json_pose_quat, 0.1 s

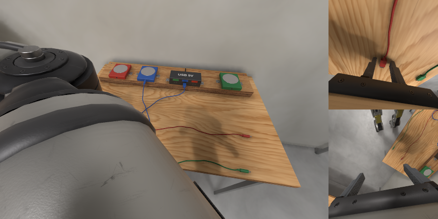R 379 -139 478, 0 0 -100, 0 100 0, 110. L 36 553 16, -23 25 -94, -74 -67 0, 37. Base. Head 53 52. Camera 85 60 509, 37 49 -79, 80 -60 0
{"right": {"position": [0.379, -0.139, 0.478], "rotation": [0.000, 0.000, -1.000, -0.001], "gripper": 0.110}, "left": {"position": [0.036, 0.553, 0.016], "rotation": [0.070, -0.900, 0.398, 0.160], "gripper": 0.037}, "base": [0.000, 0.000, 0.000], "head": [0.922, 0.905]}

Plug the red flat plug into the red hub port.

{"left": {"position": [0.036, 0.553, 0.015], "rotation": [0.070, -0.900, 0.399, 0.160]}}
